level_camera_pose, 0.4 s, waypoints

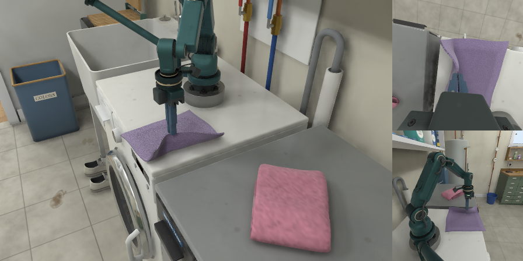R -69 528 737, 0 100 -1, -55 0 84, 2. Camera 595, 0 59 81, 100 0 0
R483632434500600499445500584002

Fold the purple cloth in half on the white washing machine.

R478632442499600500445500584000
